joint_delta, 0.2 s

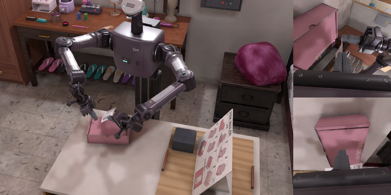R joints 103 23 -105 79 -68 34 37, 529 -27 136, -17 37 -91, -91 -41 0, 0. L joints 98 42 -113 77 -28 70 -20, 539 79 184, -31 -87 -39, 19 -46 87, 0. Torso joints 728. Base. Camera 1705 836 1450, -70 -33 -63, -43 90 1

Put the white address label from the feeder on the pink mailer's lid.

R500496499496500501499500 L499499499496501503499501 B500500500
